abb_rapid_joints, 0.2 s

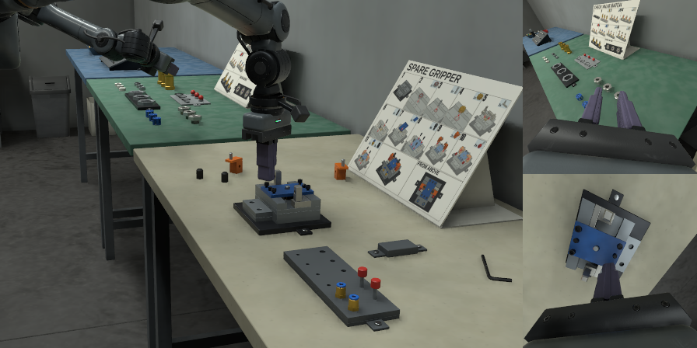R joints 101 43 -118 91 -70 7 13, 522 -304 85, 0 -1 -100, -83 -56 1, 0. L joints 50 76 -78 124 18 -95 -108, 496 477 190, 57 72 -38, 66 -69 -32, 29. Torso joints 438. Base. Camera 91 -1489 455, 32 90 -28, 94 -33 2
T_ROB_R: MoveAbsJ [101.1,43.3,-118.4,91.2,-69.7,7.4,13.4], vmax, fine, tool0;
T_ROB_R: g_MoveTo 0.0;
T_ROB_L: MoveAbsJ [49.5,76.2,-77.7,124.3,17.8,-94.7,-107.8], vmax, fine, tool0;
T_ROB_L: g_MoveTo 28.8;
Set_torso [437.9];
Set_base [0.0,0.0,0.0];

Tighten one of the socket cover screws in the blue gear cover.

T_ROB_R: MoveAbsJ [104.0,42.5,-122.6,92.1,-67.0,9.0,-8.9], vmax, fine, tool0;
T_ROB_L: MoveAbsJ [49.5,76.3,-77.5,124.4,17.9,-94.7,-107.9], vmax, fine, tool0;
